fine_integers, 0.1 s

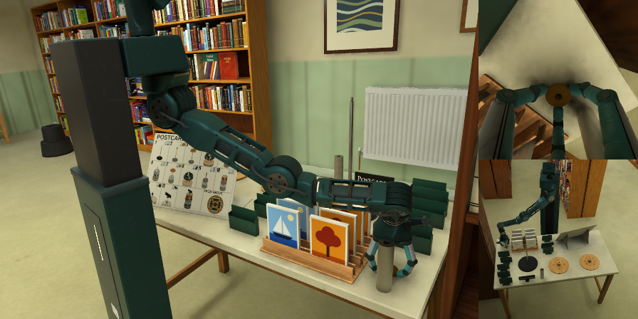R 405 -453 735, 0 0 -100, -87 -49 0, 42, tips 0 -29 152, 25 15 152, -25 15 152. Base. Camera -364 -830 1333, 59 74 -32, 77 -64 -8
40455,-45296,73535,-27102,15856,1,4192,0,-2947,15224,2519,1455,15229,-2530,1461,15232,0,0,0

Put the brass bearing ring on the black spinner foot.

40442,-45292,73514,-27099,15855,2,3833,0,-3003,15226,2241,1310,15251,-2311,1292,15248,-3,0,-2
